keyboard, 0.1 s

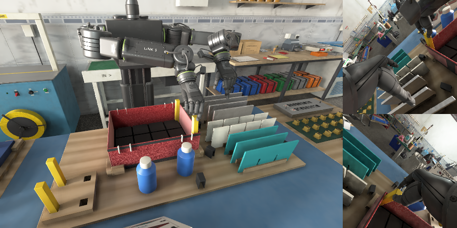R 88 305 483, 6 100 -7, 28 -8 -96, 6, tips 13 27 104, 13 53 105, 6 38 52, -9 36 47, -17 32 45. L 204 275 622, 0 100 0, -28 0 96, 61, tips 13 11 103, 13 -89 104, 5 -37 62, -8 -34 56, -18 -33 50. Base. Camera 482, 1 52 85, 100 -1 0

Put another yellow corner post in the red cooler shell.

R> f5 x6 L> x1
